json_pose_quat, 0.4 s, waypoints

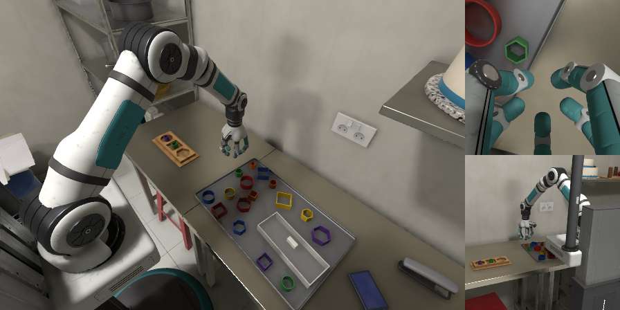R 634 160 924, 0 0 -100, 47 88 0, 38, tips 0 -27 146, 26 -8 147, 16 22 147, -16 22 147, -26 -9 147. Base. Camera 140 -377 1595, 49 54 -69, 76 -65 3
{"arm": {"position": [0.634, 0.160, 0.924], "rotation": [0.000, 0.241, 0.970, -0.001], "gripper": 0.038, "thumb": [0.000, -0.027, 0.146], "index": [0.026, -0.008, 0.147], "middle": [0.016, 0.022, 0.147], "ring": [-0.016, 0.022, 0.147], "little": [-0.026, -0.009, 0.147]}, "base": [0.000, 0.000, 0.000]}

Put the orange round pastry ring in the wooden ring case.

{"arm": {"position": [0.685, 0.017, 0.920], "rotation": [-0.001, 0.227, 0.974, -0.002], "gripper": 0.037, "middle": [0.015, 0.022, 0.146], "ring": [-0.016, 0.021, 0.146], "little": [-0.026, -0.008, 0.146]}}
